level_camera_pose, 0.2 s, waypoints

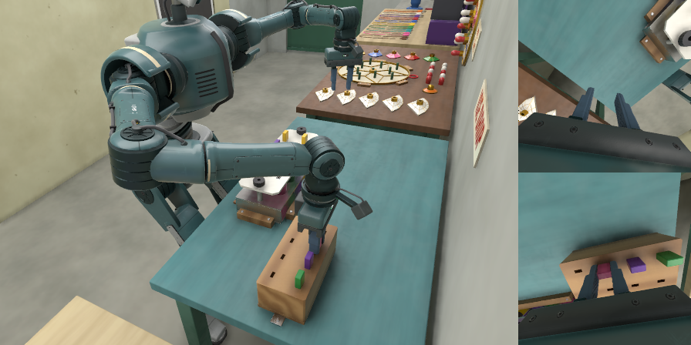R 92 535 515, 0 100 1, -44 1 -90, 22. L 249 433 1118, 0 100 1, -100 0 -4, 38. Base. Camera 627, -3 57 82, 100 5 0
R523634379500600501456501410022 L562608529500600501400500496038 B500500500

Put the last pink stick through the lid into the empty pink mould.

R523630379500600501456501410018
